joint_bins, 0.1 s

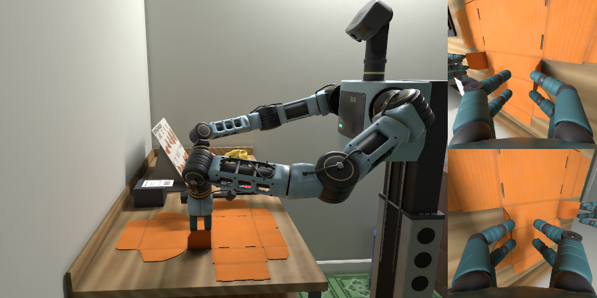R joints 71 18 -76 51 101 -70 -66, 596 -42 90, -1 53 -85, -2 84 53, 28, tips 18 -19 130, 19 25 131, -19 25 131, -19 -19 130. L joints 54 28 -39 58 78 -88 -75, 590 183 90, 1 -54 -84, -2 84 -54, 28, tips 18 19 130, 19 -25 131, -19 -25 131, -19 19 130. Torso joints 753. Base. Camera 555 1059 490, -3 -98 -22, -100 4 -1

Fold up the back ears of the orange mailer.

128 130 129 130 128 127 128 79 128 127 128 128 128 128 128 128 128 128 127 128 129 129 129 127 129 127 127 80 128 129 128 128 128 128 128 128 128 128 129 128 128 128 128 128
